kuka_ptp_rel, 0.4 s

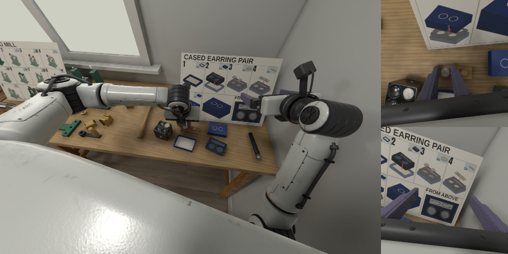R joints 21 -13 -10 123 -3 -86 165, 579 -103 211, 84 22 -50, 32 -94 12, 128. L joints 69 41 -85 112 -128 86 87, 484 173 28, 33 9 -94, 26 -97 0, 27. Torso joints 405. Base. Head 19 53. Camera 140 24 515, 56 20 -80, 33 -94 0

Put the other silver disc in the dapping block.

L: GRIP(21.3)
